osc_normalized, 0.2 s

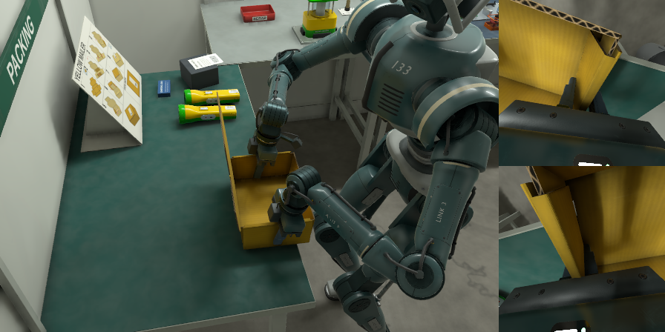R 409 -92 822, 22 -1 -98, 3 100 0, 9. L 408 159 836, 23 -12 -97, 0 99 -12, 23. Base. Camera 603 864 1737, -13 -73 -67, -98 18 -1

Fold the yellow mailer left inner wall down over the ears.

[0.000, 0.000, 0.000, 0.000, 0.000, 0.000, 1.00, 0.002, 0.014, -0.011, 0.050, 0.004, 0.000, 0.80, 0.000, 0.000, 0.000]
